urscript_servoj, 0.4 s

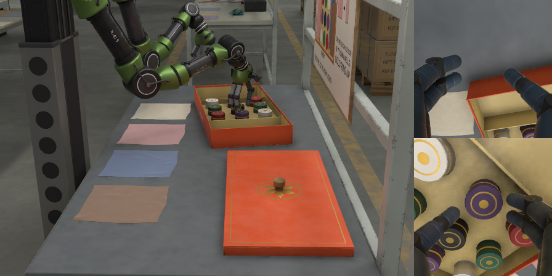R joints -36 22 87 16 -71 156, 534 139 888, 0 0 -100, -51 -86 0, 55, tips 0 -36 145, 12 35 146, -12 35 146. L joints 62 10 113 37 -102 127, 344 579 943, 0 1 -100, 100 -10 0, 50, tips 0 34 145, 12 -33 147, -12 -33 147. Torso joints 632. Base. Camera 656 -1844 1480, -12 93 -34, 99 12 -2
servoj([-0.6198, 0.3799, 1.5147, 0.2793, -1.2462, 2.7228]) # right
rq_move(145) # right
set_thumb([0.000, -0.036, 0.145]) # right
set_index([0.012, 0.035, 0.146]) # right
set_middle([-0.012, 0.035, 0.146]) # right
servoj([1.0824, 0.1763, 1.9777, 0.6488, -1.7871, 2.2245]) # left
rq_move(154) # left
set_thumb([0.000, 0.034, 0.145]) # left
set_index([0.012, -0.033, 0.147]) # left
set_middle([-0.012, -0.033, 0.147]) # left
set_torso([0.632])
set_base([0.000, 0.000, 0.0000])

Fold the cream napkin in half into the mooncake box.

servoj([-0.6195, 0.3806, 1.5245, 0.2786, -1.2566, 2.7256]) # right
rq_move(144) # right
set_thumb([0.000, -0.037, 0.145]) # right
set_index([0.012, 0.036, 0.146]) # right
set_middle([-0.012, 0.036, 0.146]) # right
servoj([1.0821, 0.1334, 1.9090, 0.6364, -1.6955, 2.1562]) # left
set_index([0.012, -0.032, 0.146]) # left
set_middle([-0.012, -0.032, 0.146]) # left
set_torso([0.670])
set_base([0.000, 0.000, 0.0001])
